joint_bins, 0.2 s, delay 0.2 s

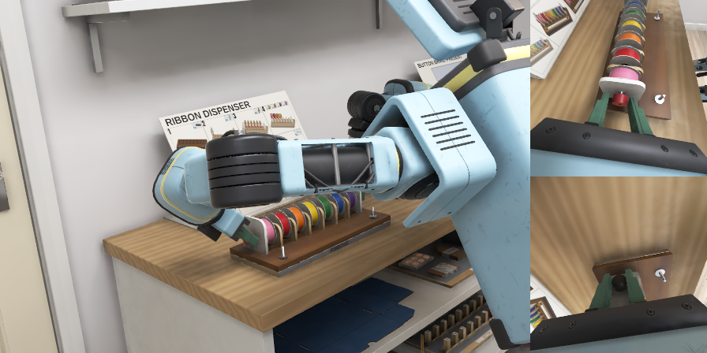R joints 122 3 -85 87 -91 83 159, 476 104 58, 0 21 -98, -97 -25 -5, 25. L joints 80 107 -63 113 144 -54 -96, 393 431 62, 30 -65 -70, -95 -24 -19, 34. Torso joints 309. Base. Camera -693 900 523, 87 -42 -28, -46 -89 -8

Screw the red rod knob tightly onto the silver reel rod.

130 132 123 144 106 122 142 32 130 86 143 84 125 57 190 78 128 128 128 128
